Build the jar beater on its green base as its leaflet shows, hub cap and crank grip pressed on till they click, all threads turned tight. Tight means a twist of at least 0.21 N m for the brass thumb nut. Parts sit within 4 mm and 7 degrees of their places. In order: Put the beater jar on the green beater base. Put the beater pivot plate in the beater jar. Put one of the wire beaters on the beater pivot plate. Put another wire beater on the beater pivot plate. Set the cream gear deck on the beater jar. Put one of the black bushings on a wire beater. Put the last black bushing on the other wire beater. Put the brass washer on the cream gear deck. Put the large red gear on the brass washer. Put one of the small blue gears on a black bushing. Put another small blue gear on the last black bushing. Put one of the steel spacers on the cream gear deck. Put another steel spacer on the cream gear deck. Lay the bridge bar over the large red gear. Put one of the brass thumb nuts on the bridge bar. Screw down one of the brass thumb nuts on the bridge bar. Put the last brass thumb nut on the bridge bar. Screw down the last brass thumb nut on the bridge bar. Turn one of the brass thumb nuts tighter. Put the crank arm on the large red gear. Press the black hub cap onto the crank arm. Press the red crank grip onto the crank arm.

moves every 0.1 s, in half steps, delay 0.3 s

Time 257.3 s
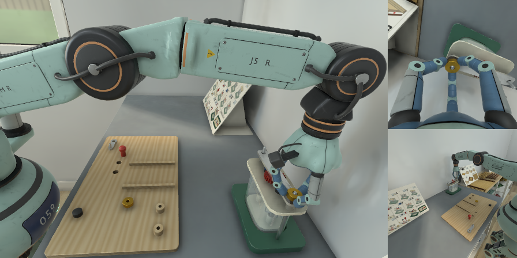C530 R556581327499600499517501599023t500480646i518510646m483509646e469520336

R500498502502608498500
R500498500500610498500
R500498500500608500500
R500498502502608500500
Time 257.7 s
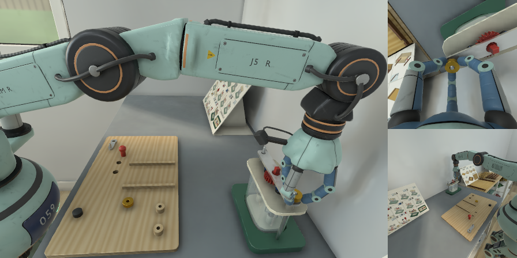C530 R556581327499600499584501555023t500480646i517509646m483509646e469520336

R500498502502610498500
R500498502500610498500t500514493i481490489m520491489
R500498502500606500500
R502498502500608500500
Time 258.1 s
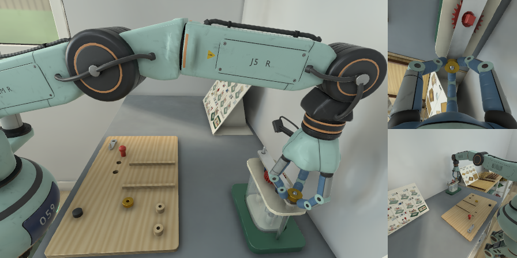C530 R556581327499600500597500476023t500480646i517510646m483508646e469520336

R502498500500608498500
R502498500500608498500
R502498502500608498500
R502498502500608498500
